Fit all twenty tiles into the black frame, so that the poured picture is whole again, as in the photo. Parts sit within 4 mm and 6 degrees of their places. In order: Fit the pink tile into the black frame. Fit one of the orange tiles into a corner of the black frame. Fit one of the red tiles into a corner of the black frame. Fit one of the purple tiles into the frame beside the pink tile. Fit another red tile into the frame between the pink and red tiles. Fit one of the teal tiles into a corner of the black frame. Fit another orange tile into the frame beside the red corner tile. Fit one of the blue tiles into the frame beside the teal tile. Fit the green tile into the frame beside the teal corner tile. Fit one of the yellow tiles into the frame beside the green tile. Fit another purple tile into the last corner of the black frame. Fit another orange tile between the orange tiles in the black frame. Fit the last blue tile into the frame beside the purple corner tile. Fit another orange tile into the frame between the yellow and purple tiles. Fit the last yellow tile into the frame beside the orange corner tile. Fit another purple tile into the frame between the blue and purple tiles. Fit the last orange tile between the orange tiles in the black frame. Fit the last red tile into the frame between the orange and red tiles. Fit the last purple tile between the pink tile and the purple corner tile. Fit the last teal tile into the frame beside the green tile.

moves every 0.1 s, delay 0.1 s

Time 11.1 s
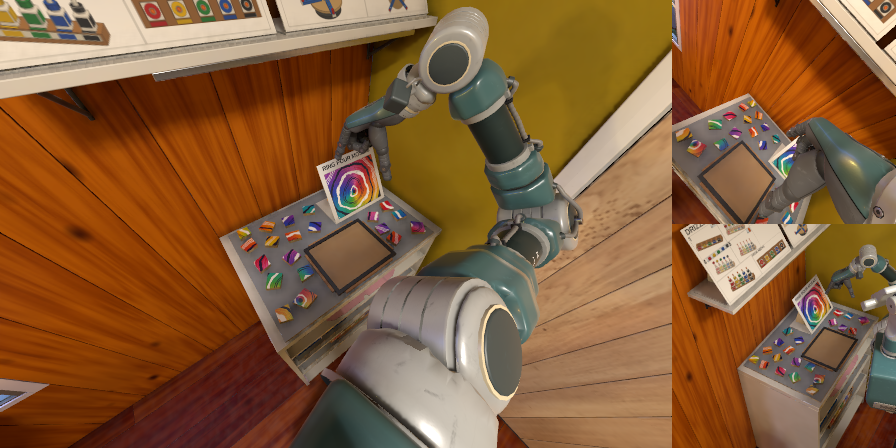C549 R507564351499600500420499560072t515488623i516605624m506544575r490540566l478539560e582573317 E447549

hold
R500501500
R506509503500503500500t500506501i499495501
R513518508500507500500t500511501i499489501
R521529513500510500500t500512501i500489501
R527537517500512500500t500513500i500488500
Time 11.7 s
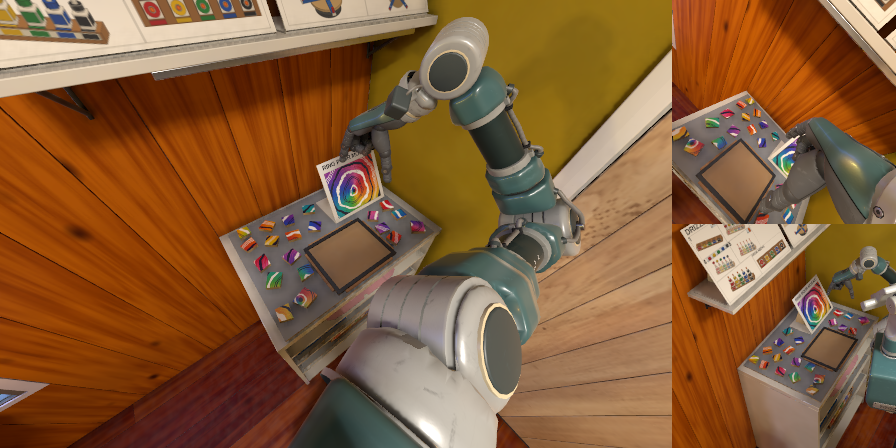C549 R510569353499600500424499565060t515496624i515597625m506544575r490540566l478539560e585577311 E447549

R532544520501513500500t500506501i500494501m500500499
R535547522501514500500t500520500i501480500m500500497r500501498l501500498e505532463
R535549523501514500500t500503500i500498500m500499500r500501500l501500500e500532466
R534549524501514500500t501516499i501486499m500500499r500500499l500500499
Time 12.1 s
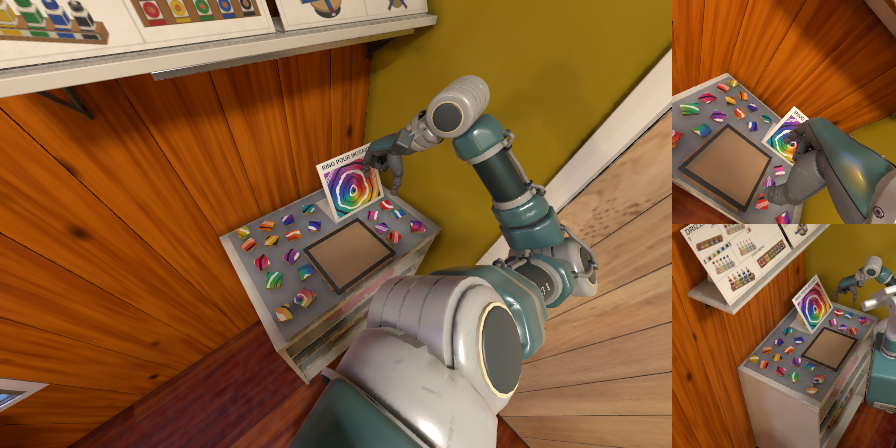C549 R522585361499600500435499576044t515506625i515586626m506544574r490540566l479539559e587586300 E447549

R534549524501514499500t500496500i500505500m500500501r500500501l500500501
R535548524500514499500t500494500i500505500m500500501
R535548524501514500500i499509500
R535549524501515500500
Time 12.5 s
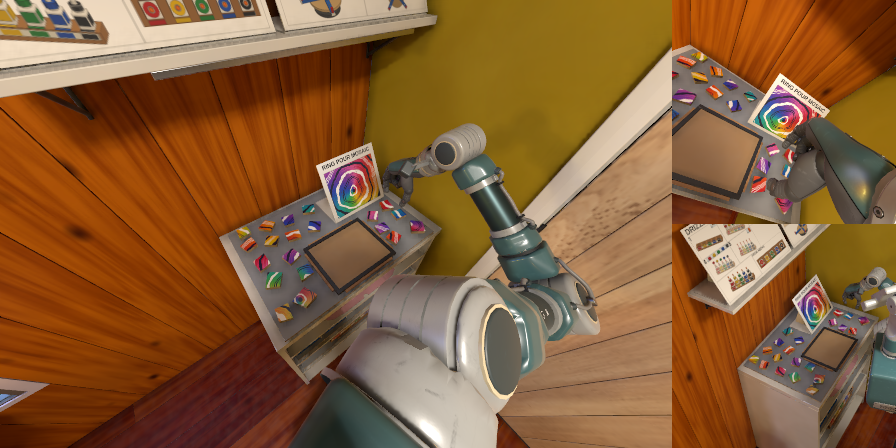C549 R538608373499600500454500589039t515510625i515584626m506543574r490540566l479539559e586597287 E447549

R534549524501515500500
R534548525501514500500
R535548525501514499500e493510499
R535549525501514499500
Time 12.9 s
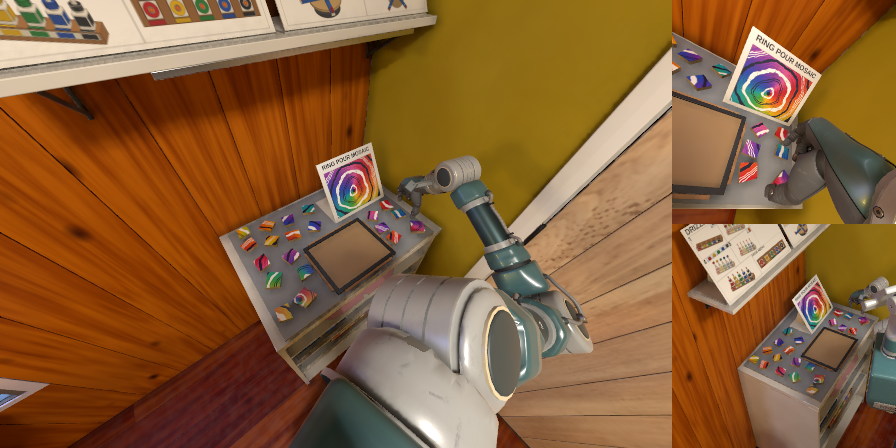C549 R551626382498600500471499596044t515506625i515587625m506543574r490540566l479539560e584602284 E447549

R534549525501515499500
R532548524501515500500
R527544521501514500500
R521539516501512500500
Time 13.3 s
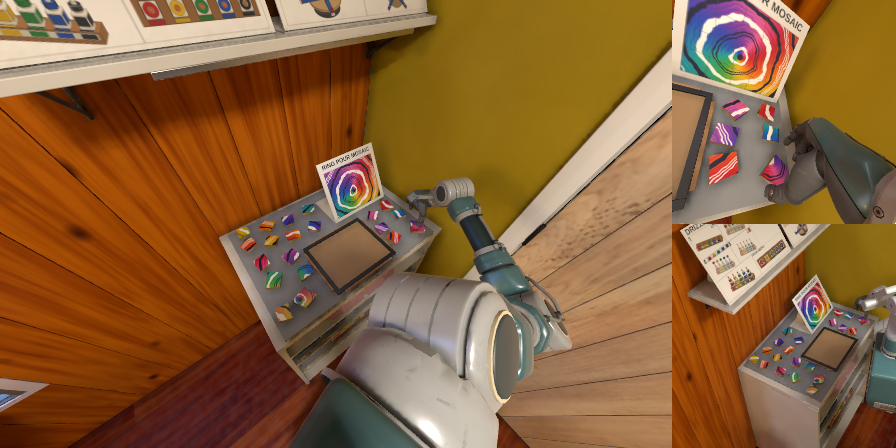C549 R567649393499600500493500600044t515506625i515587625m506543574r490540566l479539560e578608287 E447549

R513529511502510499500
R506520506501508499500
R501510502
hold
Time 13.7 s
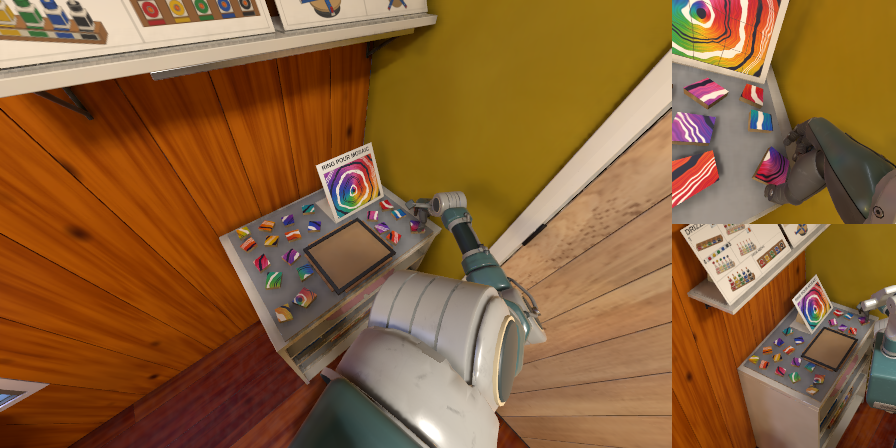C549 R573661397500600501506499600044t515506625i515587625m506543574r490540566l479539560e574611289 E447549

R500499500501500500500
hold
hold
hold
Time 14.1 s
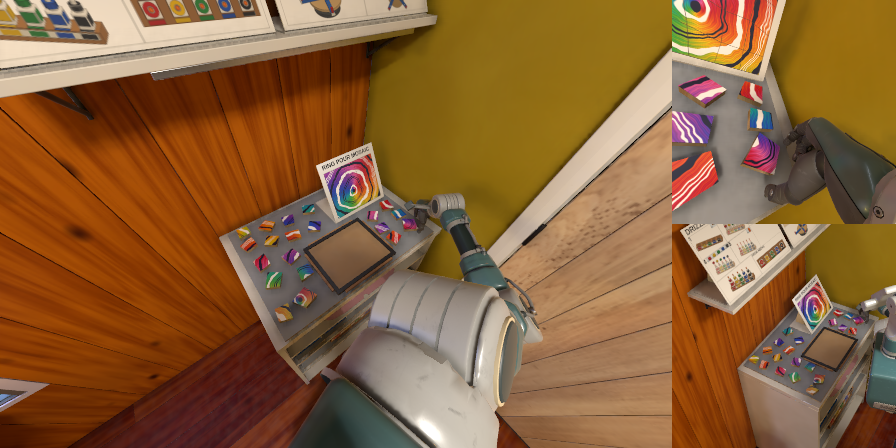C549 R573661397499600501506499600044t515506625i515587625m506543574r490540566l479539560e574611289 E447549

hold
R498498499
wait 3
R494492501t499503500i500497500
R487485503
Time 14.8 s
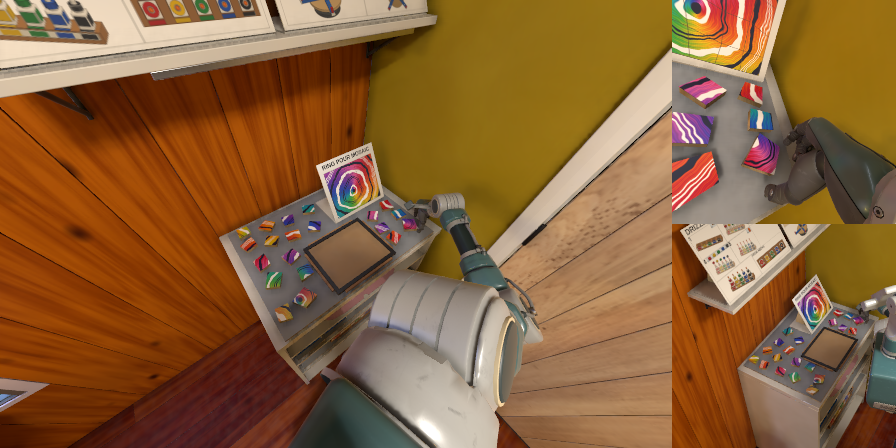C549 R573661397500600501506499600044t515506625i515587625m506543574r490540566l479539560e574611289 E447549

R474484508t500503500
R463490511500499500500t501508500i501491500m500500499r500500499l500500499
R454495515t501500500i500499500m501500500r500500501l501500500
R449498516t500506500i500493500m500500499r500500499
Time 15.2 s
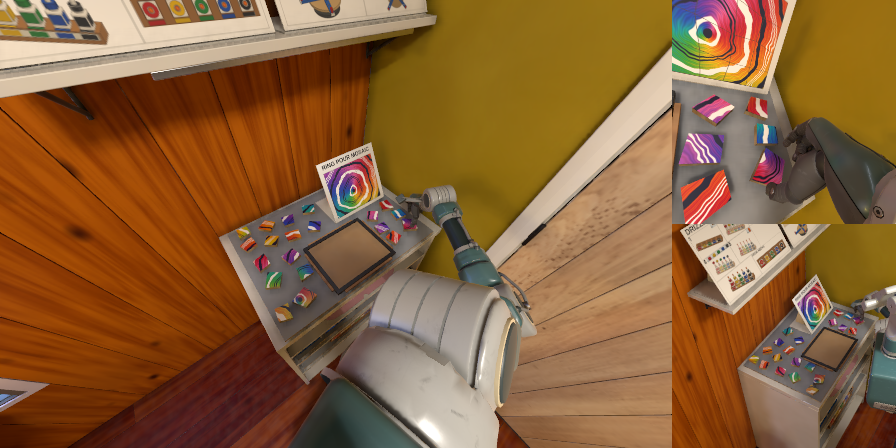C549 R561656401500600502506498600035t515512625i515580626m506543574r490540566l479539559e571612294 E447549

R448501516500499500500t500497500i500504500m500500501r500500501l500500501
R449502515
R455505514500499500500
R463508511500499500500
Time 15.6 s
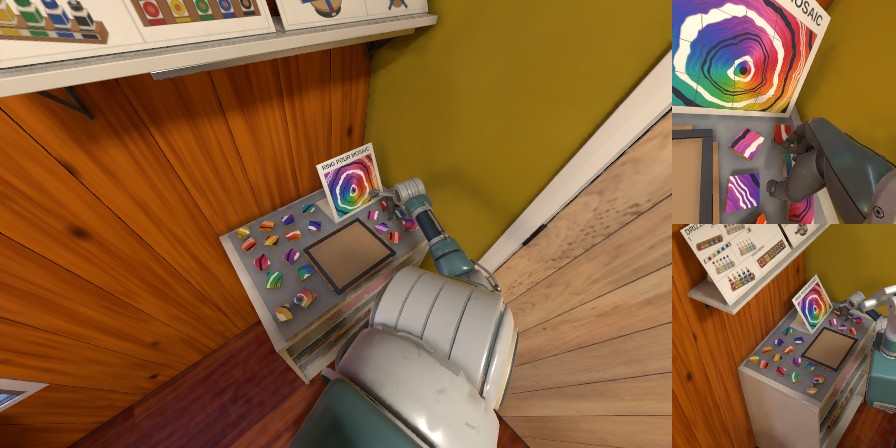C549 R540656408500600501505499600037t515511625i515582626m506543575r490540566l479539560e562614303 E447549

R476511506500499500500m500500499
R487511503
R495507500
hold
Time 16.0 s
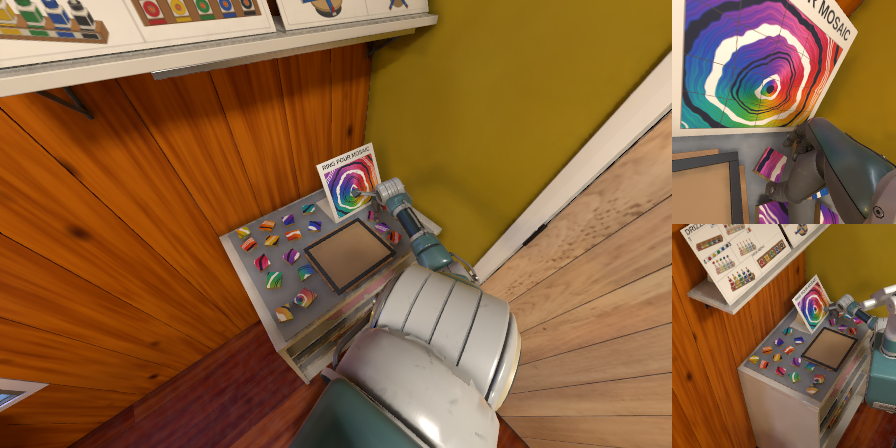C549 R532661411500600501504499600039t515510625i515583626m506543574r490540566l478539560e558616306 E447549

hold
hold
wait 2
R501499498
hold
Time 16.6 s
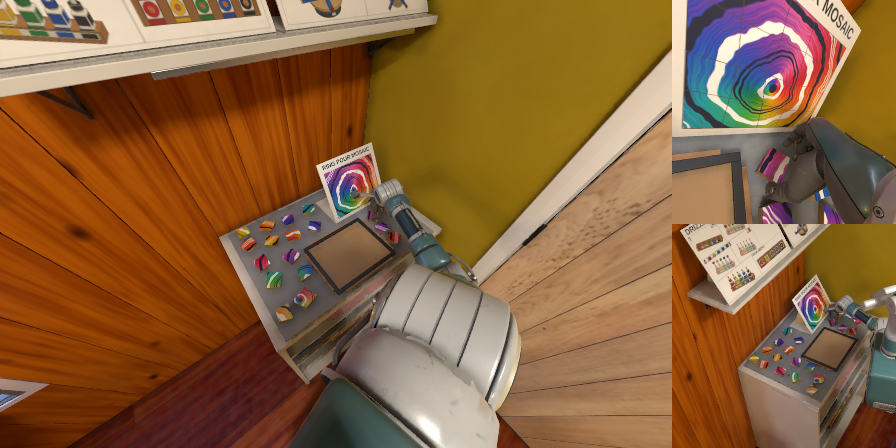C549 R532661410500600501504499600039t515510625i515583626m506543574r490540566l478539560e558616306 E447549

hold
hold
R500501499
R500503499
R500505499
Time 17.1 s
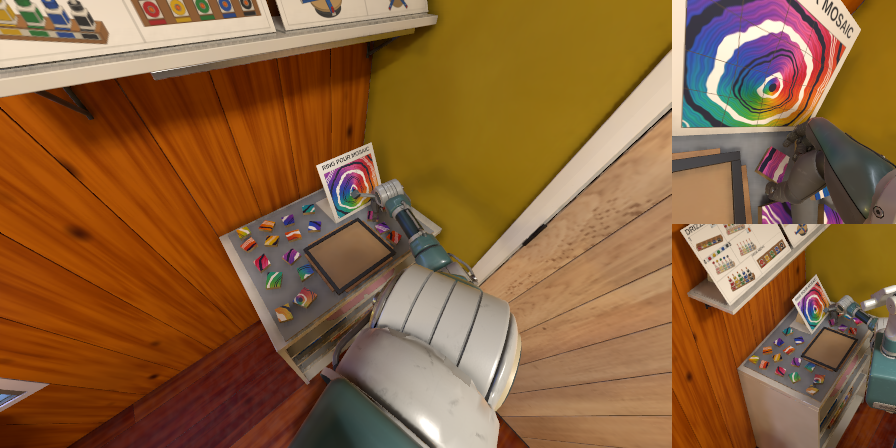C549 R532662410500600501504499600039t515510625i515583626m506543574r490540566l478539560e558616306 E447549

R500505499501499500500
R500504499
R501504499
R500503499
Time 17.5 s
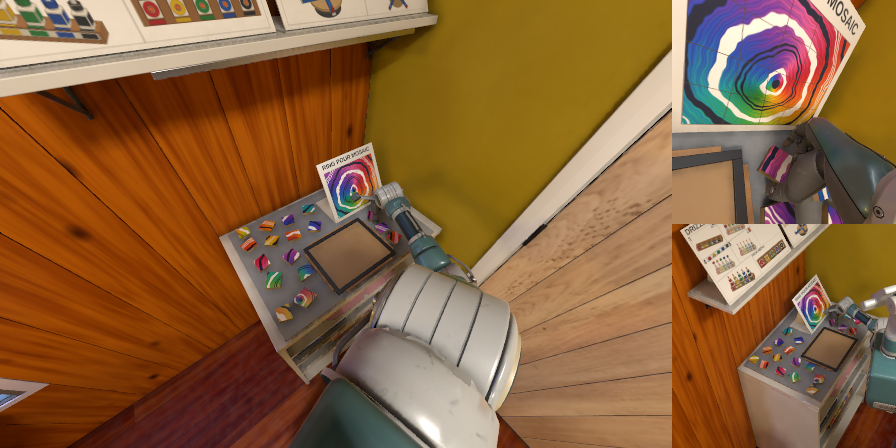C549 R532664411500600502503498600039t515510625i515583626m506543574r490540566l478539560e557617305 E447549

R500503499
R499503499500500500500
R500503498
R500503498
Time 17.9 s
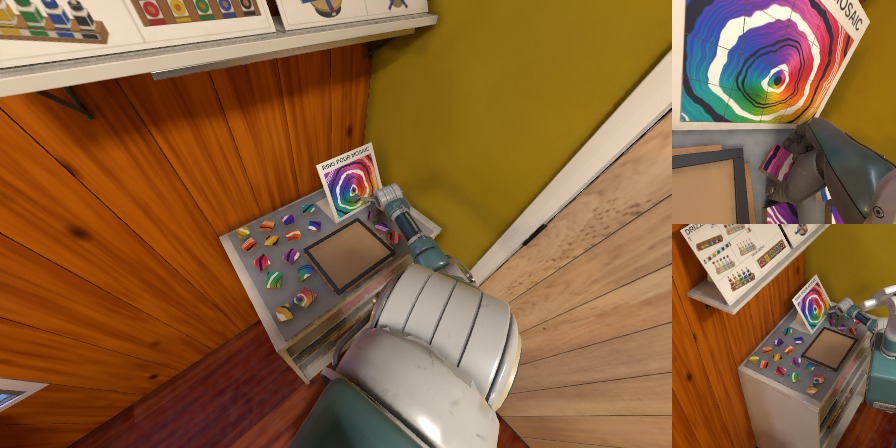C549 R532666411500600502503498600039t515510625i515583626m506543574r490540566l478539560e557617305 E447549

R500503498
R500504499
R500499499t500501500
hold
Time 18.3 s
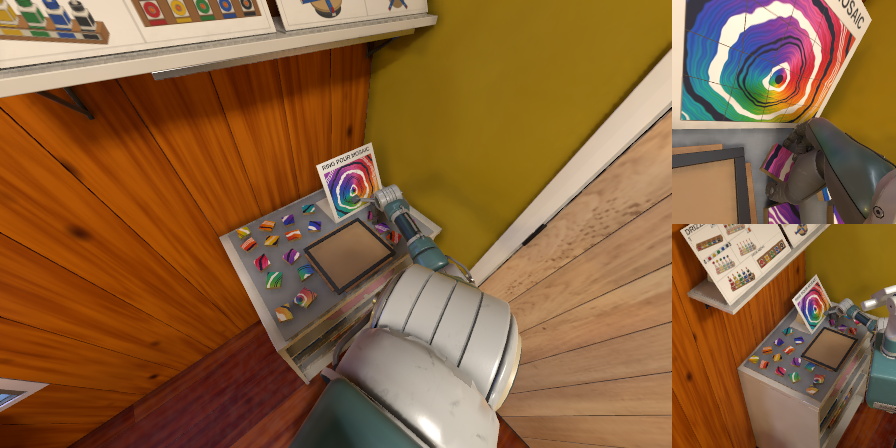C549 R532666411500600501503499600039t515509625i515583626m506543574r490540566l478539560e557617306 E447549

hold
hold
R500499498
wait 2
R500498499
R500497499
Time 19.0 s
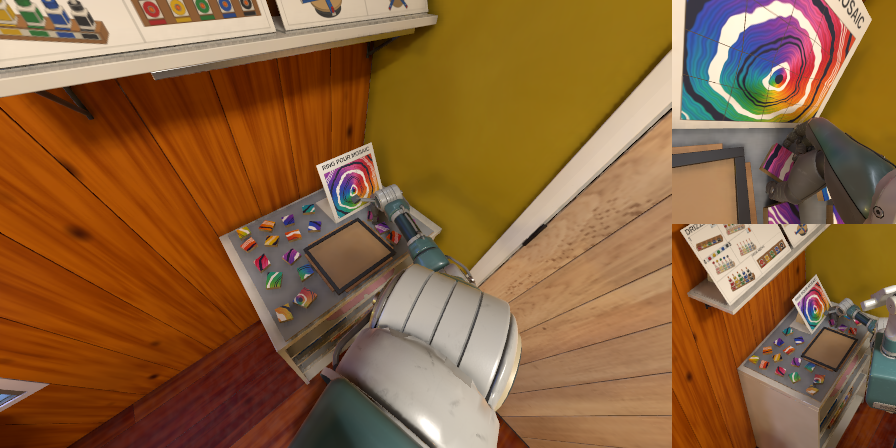C549 R532666411500600502503498600038t515510625i515583626m506543574r490540566l478539560e557617305 E447549

hold
R500498499
R500498499500501500500
hold
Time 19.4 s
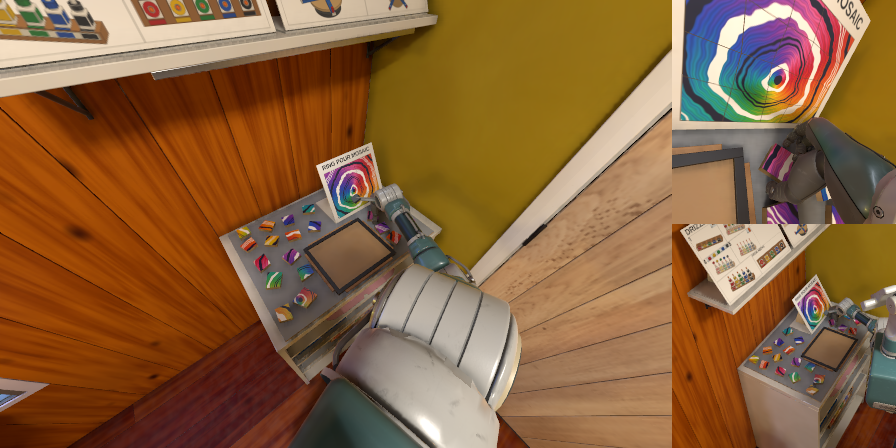C549 R532665411500600501503499600038t515510625i515583626m506543574r490540566l478539560e557617305 E447549

hold
Rt500502500i500496500
Rt500503500i500495500
Rt500503500
Rt500504500i500495500
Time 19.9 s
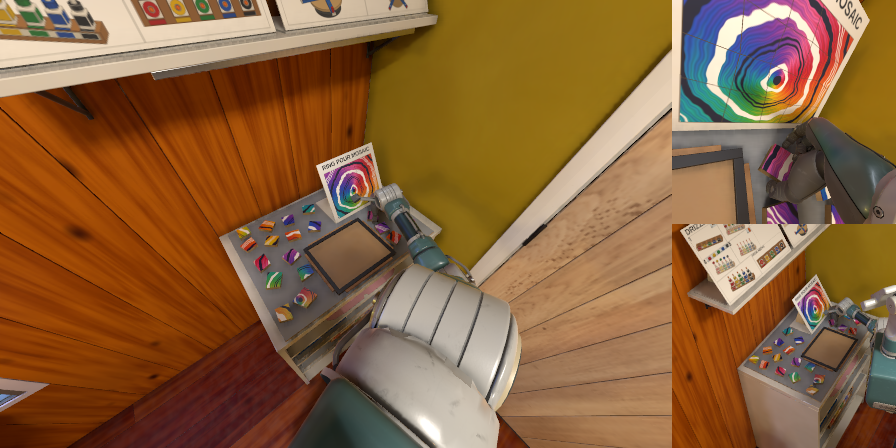C549 R532665411500600501504499600035t515512625i515579626m506543574r490540566l478539560e557617305 E447549

Ri500495500
Rt500504500i500495500
Rt500504500i500494500
Rt500500499i500499500
Rt500505499i500495499m500500499r500500499l500500499
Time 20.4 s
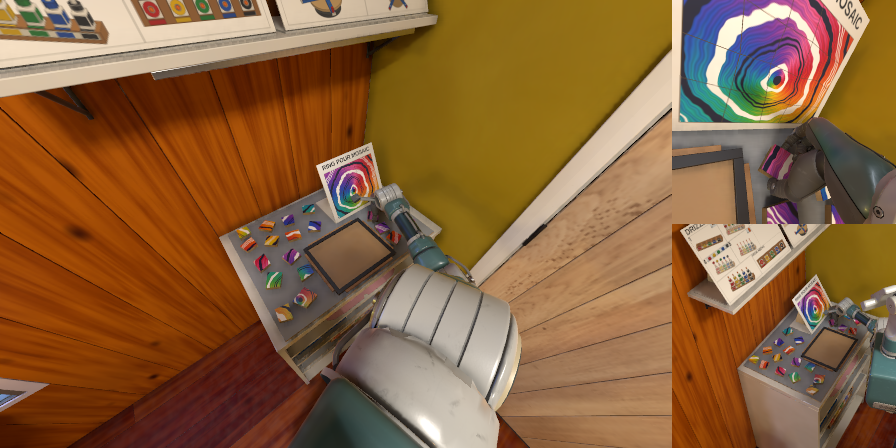C549 R532665411500600501504499600029t515515625i515574626m506543574r490540566l478539560e557617305 E447549

Rt500509499i501491498m500500497r500500497l501500497
R500497498
R500491497t501510499i501491499m500500497r500500497
R499485496500501500500m500500497r500500497l501500497
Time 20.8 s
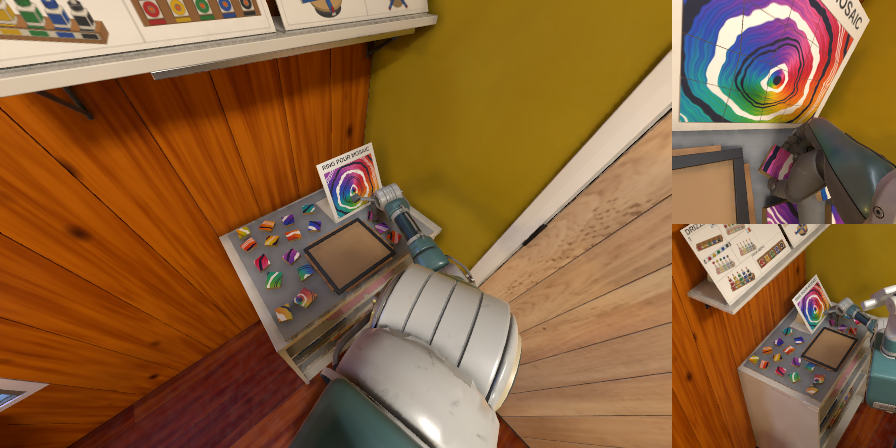C549 R532665410500600501504499600028t515516624i515573625m506543571r490540564l479539557e557617305 E447549

R496479495500506500500m500500497r500500497
R490478491500512500500t500509499m500500497r500500497
R478480482500517500500m500500497r500500497l500500498
R466486472500520500500
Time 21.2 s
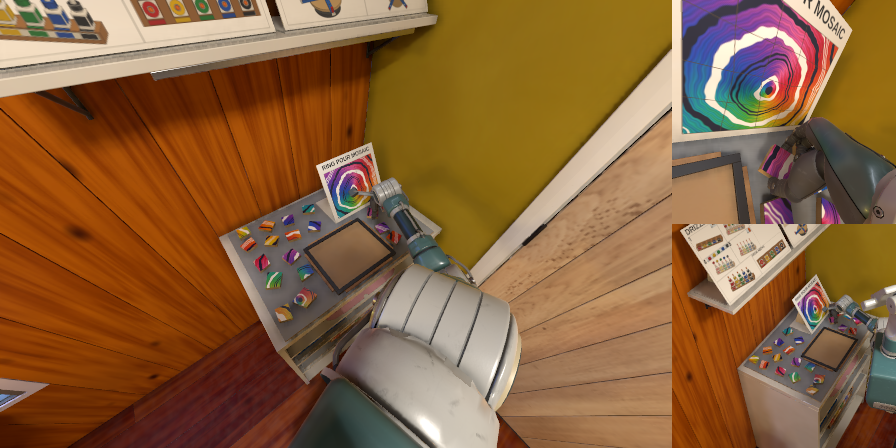C549 R529657408500600502515499599027t515516624i515573626m506543568r490540561l479539555e554619304 E447549

R458493466500522499500m500500497r500501497l500500498
R455498463500523499500
R454500462500523500500
R455501463499523500500t501509499m500501498r499501499l500501499e460515494
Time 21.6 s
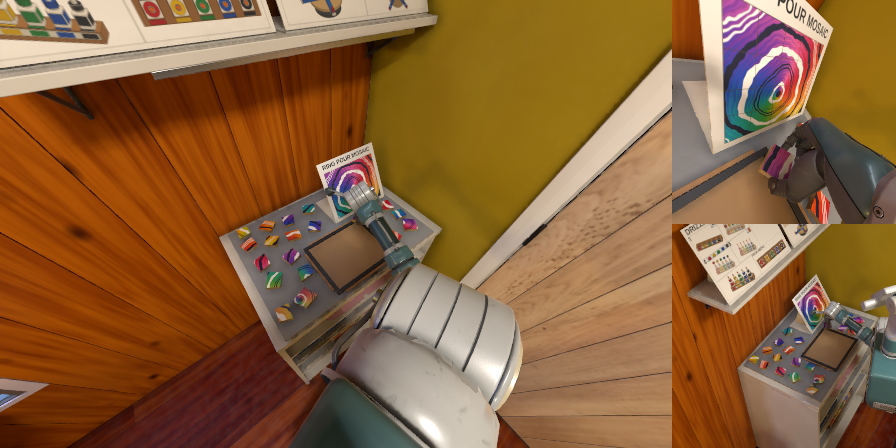C549 R513654394501600502545498589027t515516624i515573626m506543564r490541558l479539553e540628299 E447549

R460504468499522500500
R468507474500519500500
R479511482499515500500m500501500r500501499l500501499
R488511489499511500500
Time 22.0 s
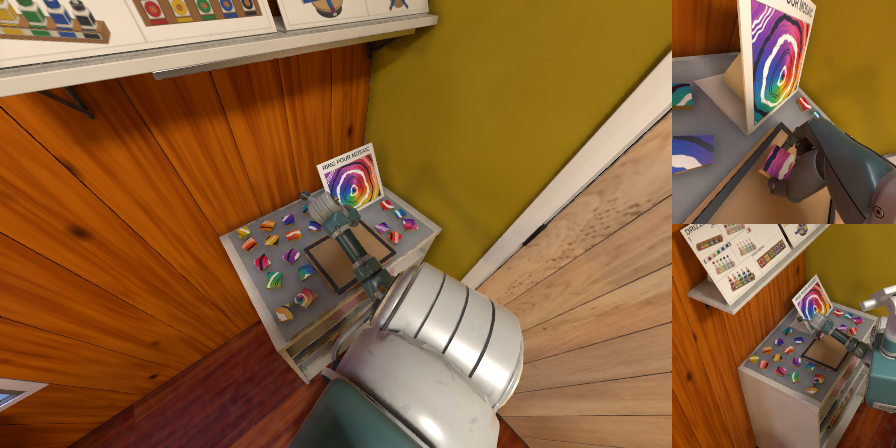C549 R498657383501600502569498573028t515516624i515573626m506544563r490541557l478540552e527632297 E447549

hold
hold
hold
hold
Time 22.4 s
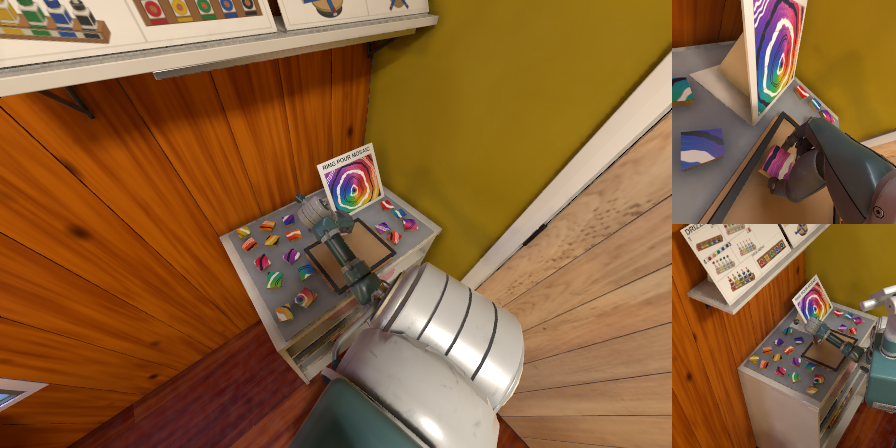C549 R497659381501600501574499568028t515516624i515573626m506545563r490542556l478541551e524632296 E447549

R500500498
R500502498502500500500
R501503498
R501503498502501500500
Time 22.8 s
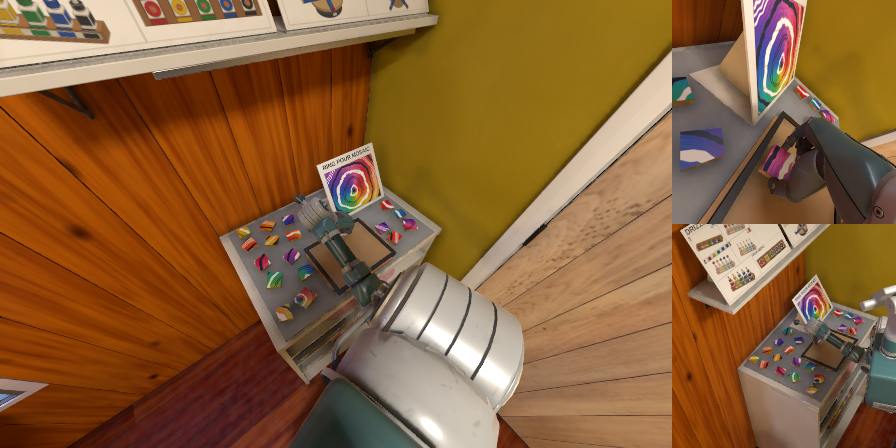C549 R497660381501600502574498568028t515516624i515573626m506545563r490542556l478541551e525632296 E447549

R500504498
R500505498
R500504499
R500503499
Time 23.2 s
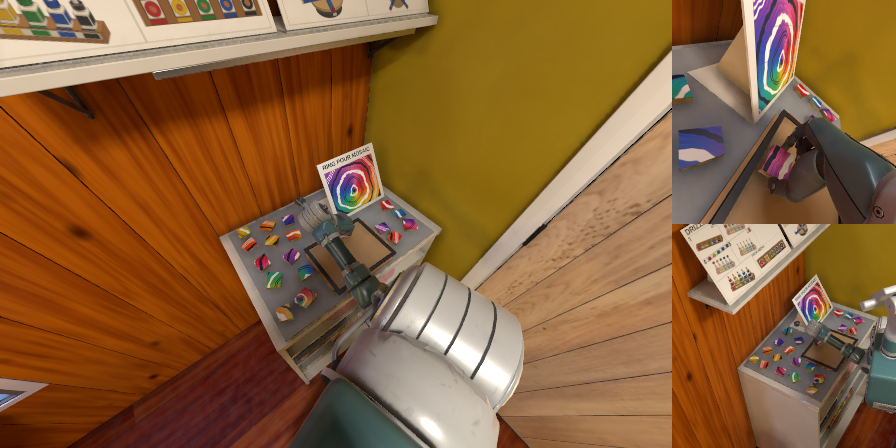C549 R497662381501600503574497567028t515516624i515573626m506545563r490542556l478541551e525633295 E447549

R500504499
R500504498
R500503499
R499502500
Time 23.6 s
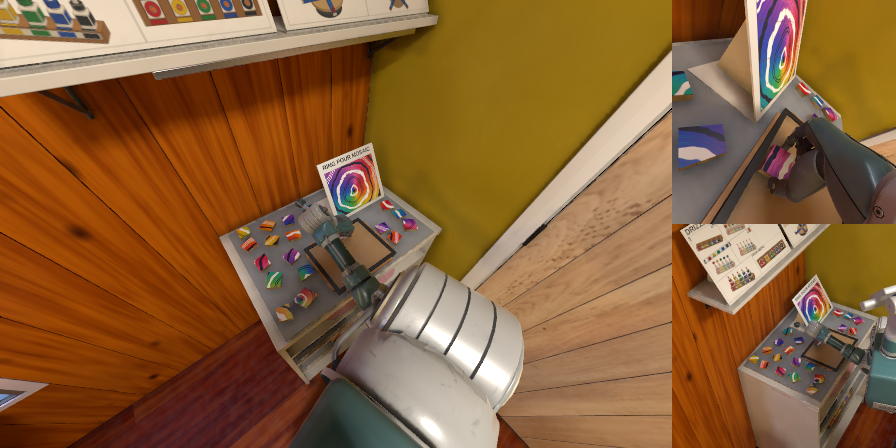C549 R497664381501600503574497567028t515516624i515573626m506545563r490542556l478541551e525633294 E447549

R499501501
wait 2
R500499499
hold
Rt501506500i500494499r500501500
Rt500501500i500499500r500501500
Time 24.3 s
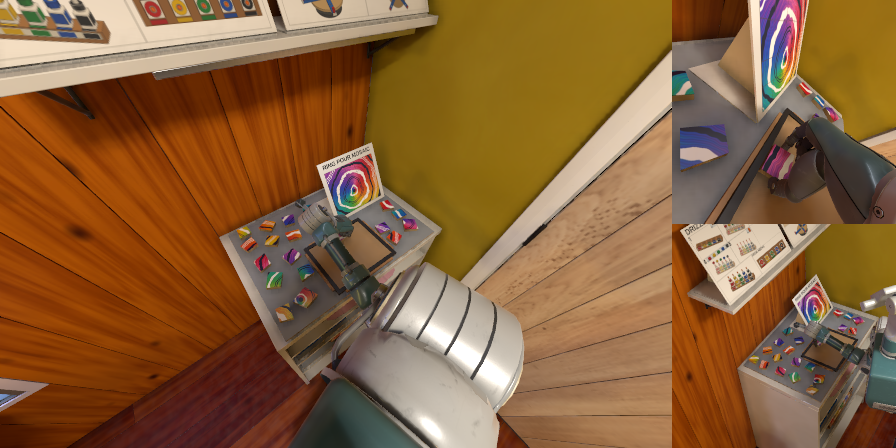C549 R496664382501600503574497567029t515515625i515574626m506545563r490543556l478541551e524633295 E447549

Rt500499500i500501500r500499500
Rt500499500i500502500r500499500
Rt500498500i500502500
Rt500497500i500502500
Rt500496500i500503500
Rt500499500i500504500m500499504r500500503l500500502
Rt500501500m500500506r500499504l500499503
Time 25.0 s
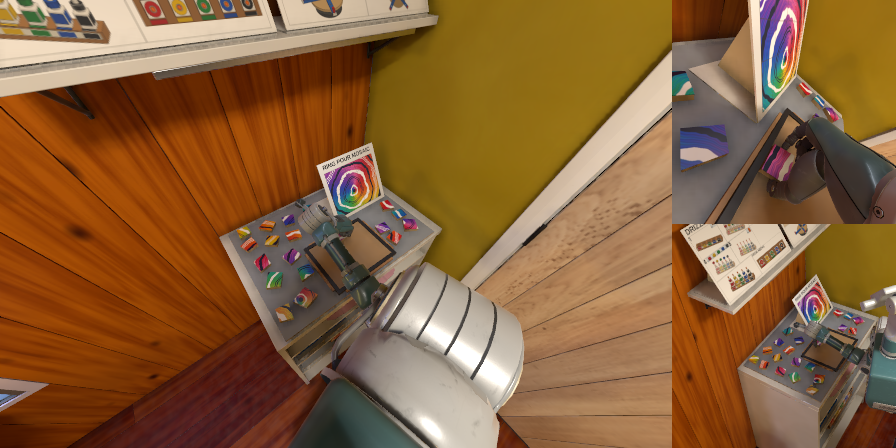C549 R496664382501600503574497567035t515512625i515578626m506545564r490542557l478541551e524633295 E447549

Rm500500506l501498506
Rm500500506r500499506l500500504
Rm500499505l500500503
R500497499m500499504r500500504l500500502
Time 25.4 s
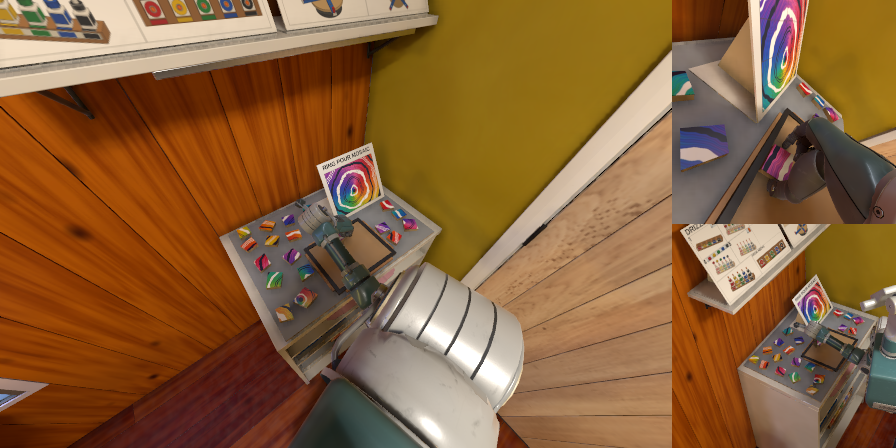C549 R496664382501600503574497567034t515513625i515580626m506544572r490540563l478540557e524633295 E447549

R500490499r500500502l500500502
R498483499500498500500m500500501r500500502
R493480498500494500500l501500501
R484481497500490500500
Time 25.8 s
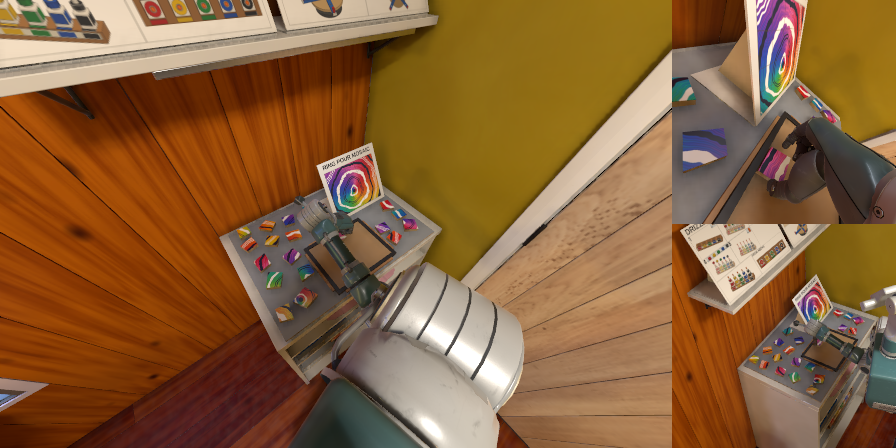C549 R495659382501600503572497570034t515513625i515580626m506544574r490540566l478540559e524632296 E447549

R469485497500486500500e496497510
R454491497499482499500l500499501
R445496496499480499500
R441498496500480500500
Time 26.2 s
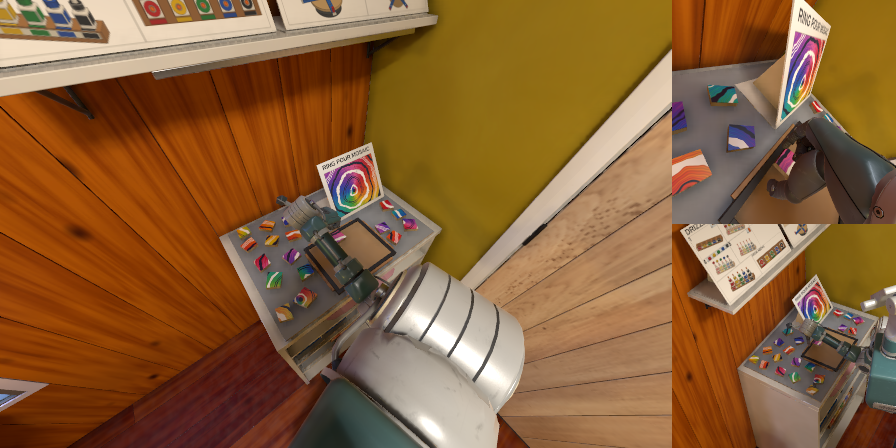C549 R481655381501600502557497582034t515513625i515580626m506544574r490540566l479539559e522631299 E447549

R439499495500480501500
R439500495500480501500
R440500495500480500500
R442501496500480500500
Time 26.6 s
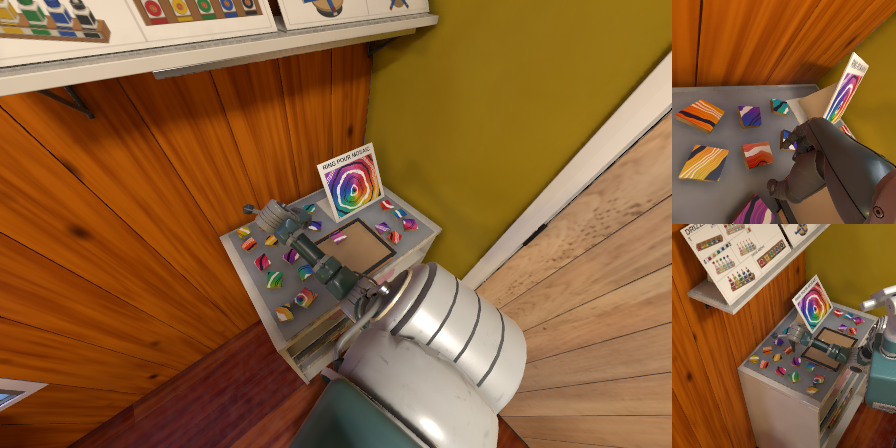C549 R453655379501600502528498596034t515513625i515580626m506544574r490540566l479539560e509629303 E447549

R449504496500481501500
R460509496500484501500e487493507
R475512497500487500500
R487511499500491500500
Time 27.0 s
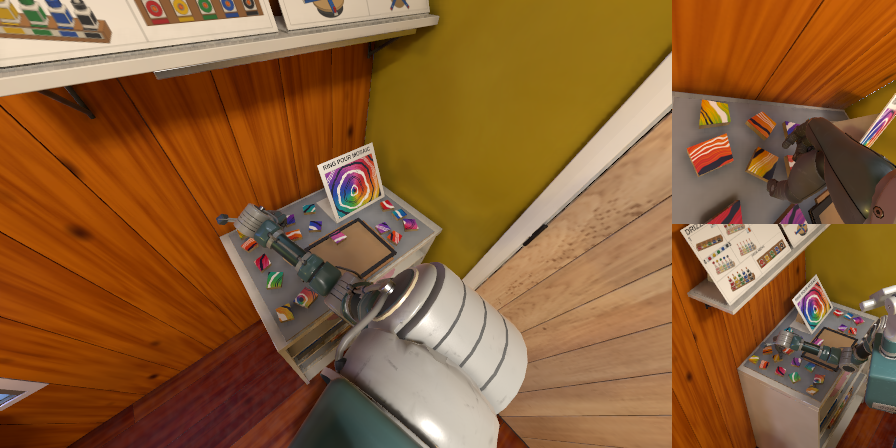C549 R436658378501600502504498600034t515513625i515580626m506544574r490540566l479539560e503627306 E447549

R496507499500495501500
hold
R501500498
hold
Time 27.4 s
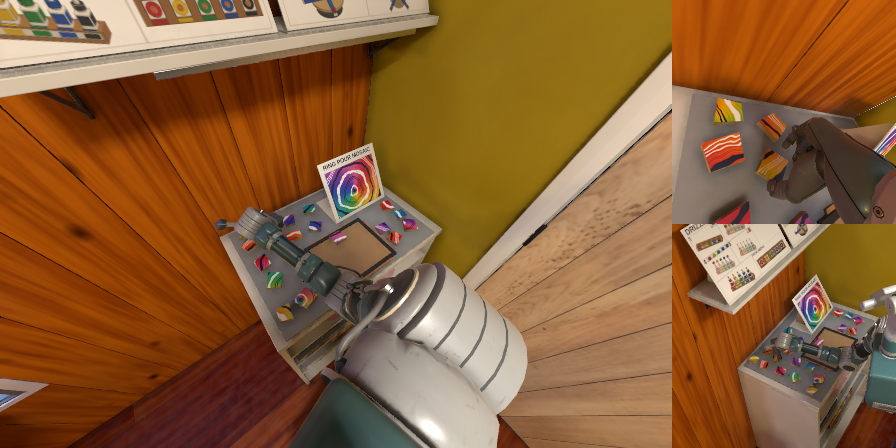C549 R435660378500600502500498600034t515513625i515580626m506544574r490540566l479539560e503627305 E447549

hold
R501506499t500501500
R501512499
R501513499
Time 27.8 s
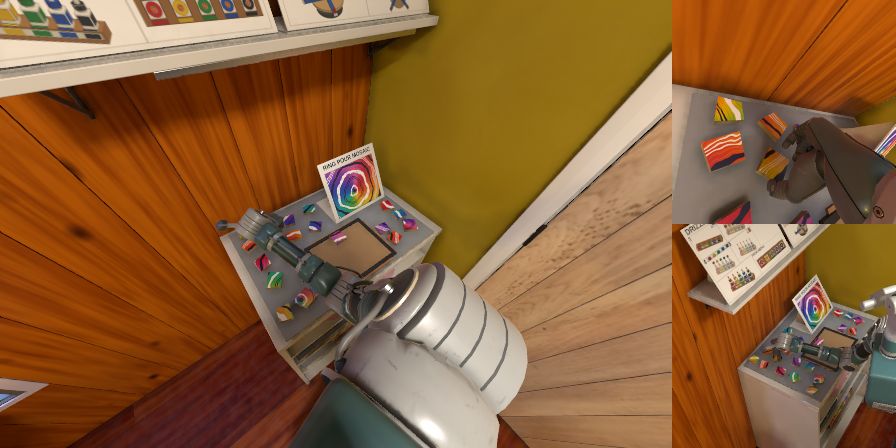C549 R435663378500600502500498600033t515514625i515580626m506544574r490540566l479539560e504627305 E447549

R500509499500500500500
hold
hold
hold
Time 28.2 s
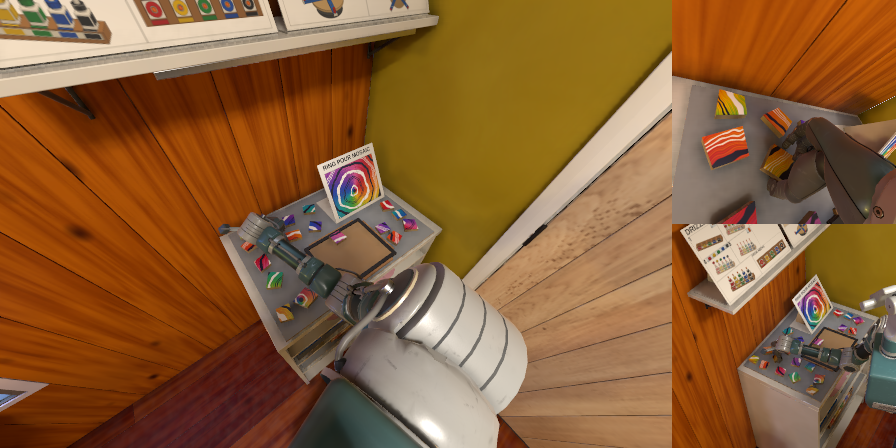C549 R435666378500600502500498600033t515514625i515580626m506544574r490540566l479539560e504628305 E447549

hold
Rt500503500i500497500
Rt500505500i500495500
Ri500495500
Rt500505500i500494500
Rt500504500i500494500
Rt500504500i500496500
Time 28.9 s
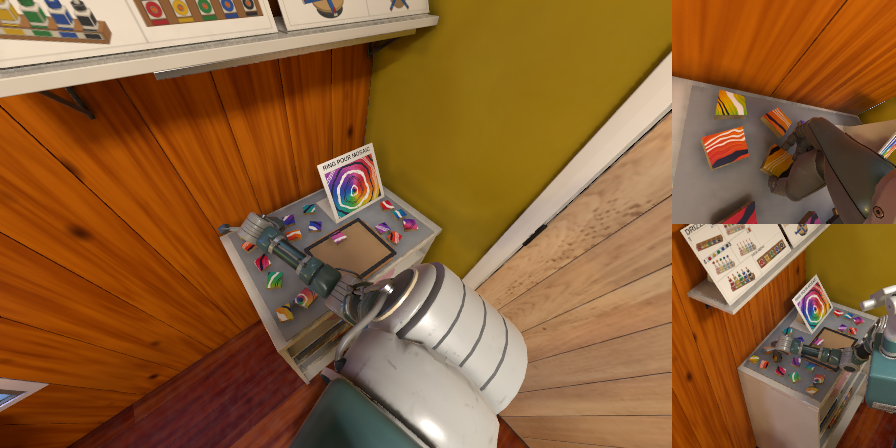C549 R435666378500600502500498600025t515519625i515574626m506544574r490540566l479539560e504628305 E447549

Rt500503499i500495499r500500499l500500499
Rt500508498i501491498m500500497r500500497l501500498
Rt500509498i501490498l501500497
R500493497t500510498m500500497r500500497
R500485496m500500497r500500497l501500497
R504479496500498500500i501491498m500500497r500500497
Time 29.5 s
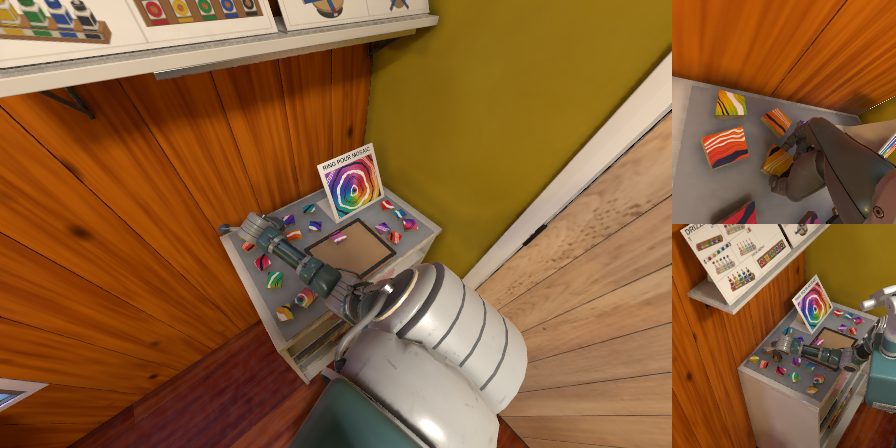C549 R435664378500600502500498600024t515519624i515572626m506544571r490540563l479539557e504627304 E447549

R512477497500496500500t501509499m500500497r500500497l501501498
R528481496500493500500m500500497r500500497l500500498
R543486495500491500500
R556493493500490500500t501510499m500500497r500501497l500500498
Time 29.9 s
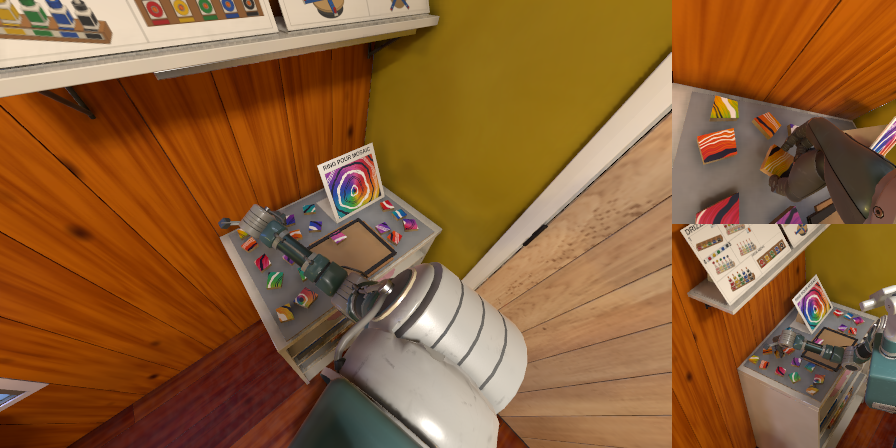C549 R443656377500600502493498600024t515519624i515572625m506544567r491540560l479539554e515629305 E447549

R560497492500489500500
R561500492500489500500e567494491
R561500492500489500500m500501498r499501499l500501499
R562500492499490500500
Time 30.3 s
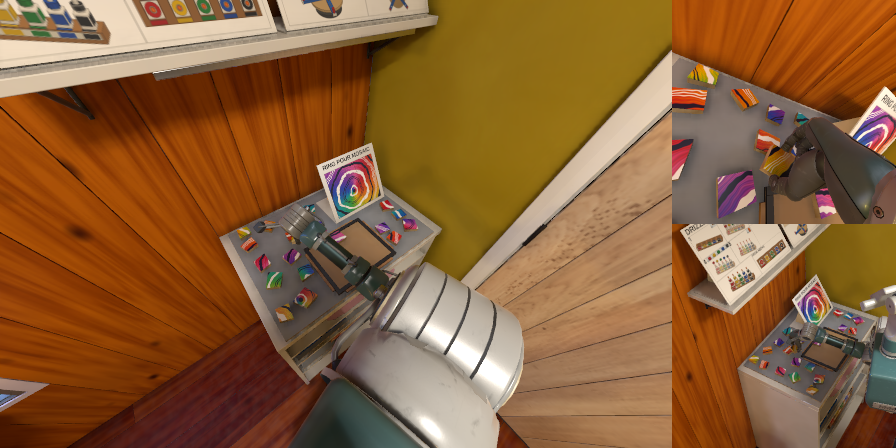C549 R467655375499600502478498597024t515519625i515572625m506544564r491541557l479539552e542627301 E447549

R562499492499490500500
R562499492500490500500r500501499l500501499
R562499492500489499500
R562500492500489499500
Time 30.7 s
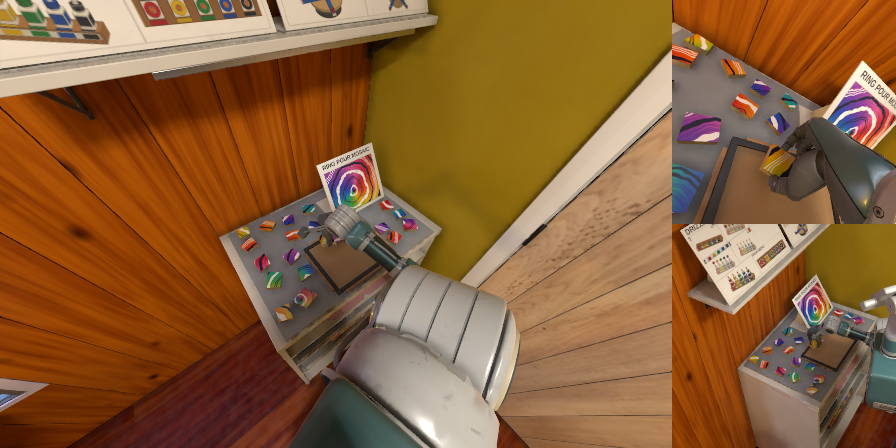C549 R492655372499600502463498593024t515519625i515572625m506545563r490542557l478541551e566618292 E447549

R561500493500489500500
R561500492500490500500
R560501492500490500500
R554504493500490500500
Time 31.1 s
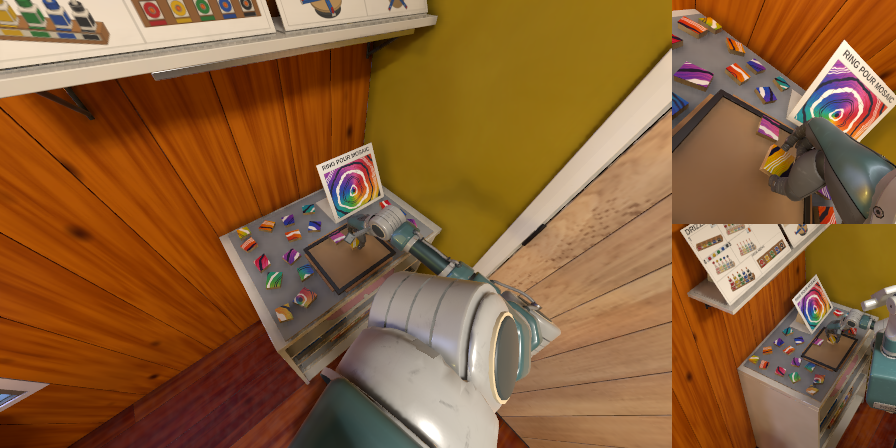C549 R517655369499600502449498586024t515519625i515572625m506545563r490542556l478541551e583603281 E447549

R545506495500491500500e517481484
R530508497500493500500e504498487
R516510498500495500500e498504493
R506507499
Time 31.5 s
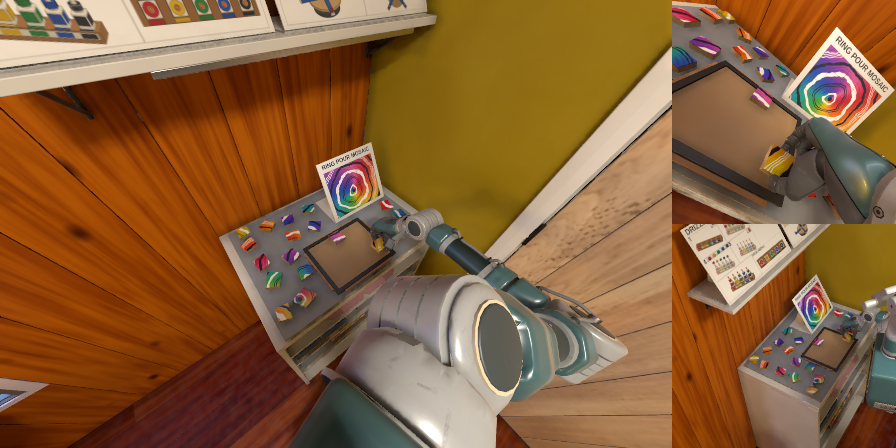C549 R534657368498600502440497580024t515519625i515572625m506545563r490542556l478541551e587599275 E447549

R501503499500499499500
hold
hold
hold
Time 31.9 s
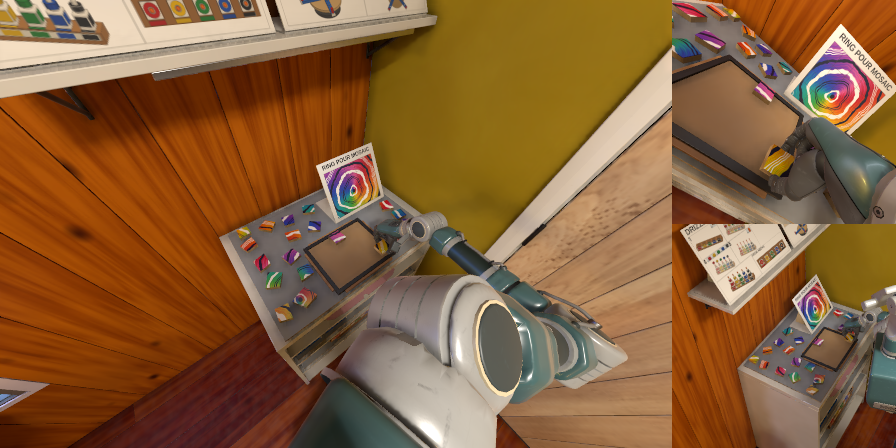C549 R535659368499600502438498579024t515519625i515572625m506545563r490542556l478541551e587599275 E447549

hold
R498500500
R497500500
hold
R498500500
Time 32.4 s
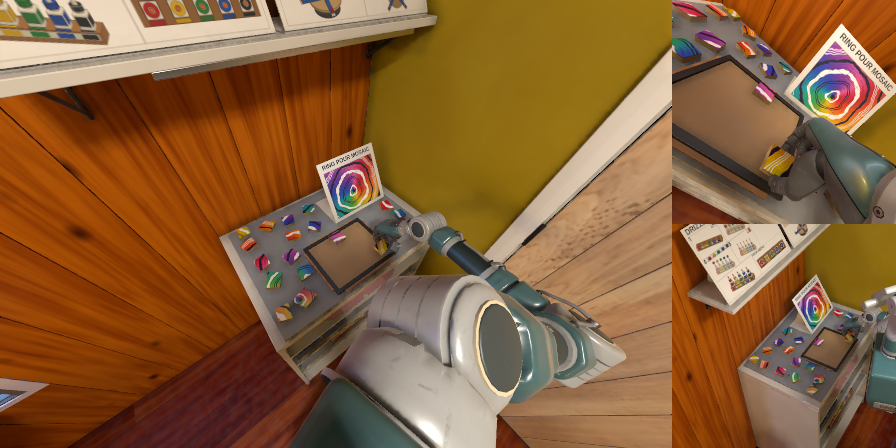C549 R534659368499600502438498579024t515519625i515572625m506545563r490542556l478541551e587600275 E447549

R499500500
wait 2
R499502499499500499500
R499504500
R499505500
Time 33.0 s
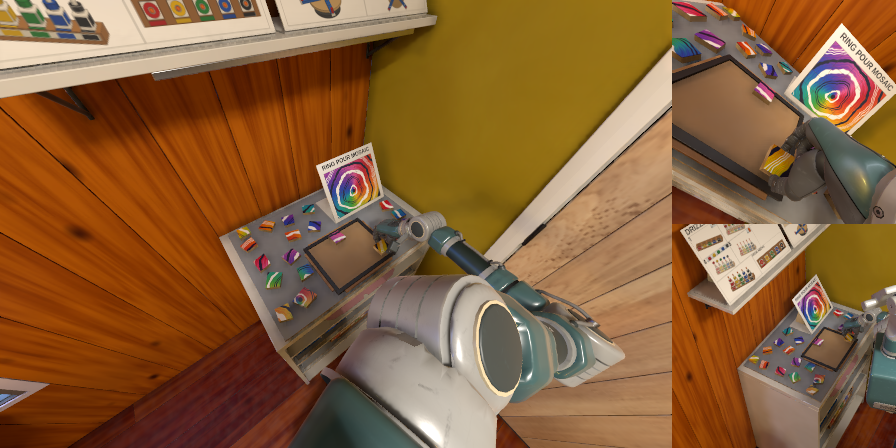C549 R535659368500600501438499579024t515519625i515572625m506545563r490542556l478541551e587600276 E447549

R499505499
R499505499
R499505499
R499506500
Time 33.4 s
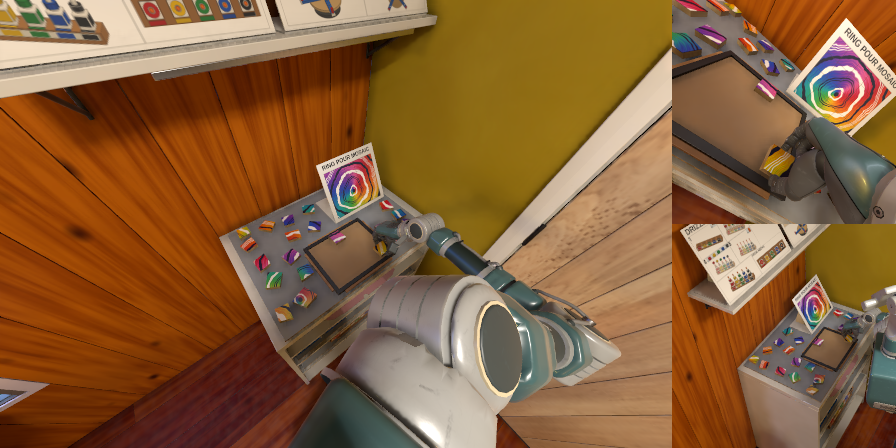C549 R535662368500600501438499579024t515519625i515572625m506545563r490542556l478541551e586600276 E447549

R500505499
R501503499
R502501498
hold
